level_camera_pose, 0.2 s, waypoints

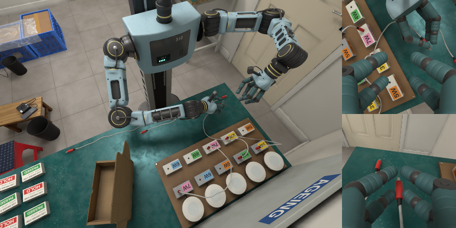R 268 717 446, 77 47 44, 53 -9 -84, 2, tips 19 -9 131, 19 9 131, -19 12 132, -19 -11 132. L 330 585 400, -43 88 -17, 5 22 97, 28, tips 19 22 131, 19 -22 131, -19 -22 131, -19 22 131. Base. Camera 816, 2 88 47, 100 -2 0
R567679361577547544553491416002t500500500i500500500m500500500r500500500 L582646350457588483505522597028t500500500i500500500m500500500r500500500 B500500500

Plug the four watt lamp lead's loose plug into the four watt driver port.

R563671355567560543563482425002m500490496r500511495
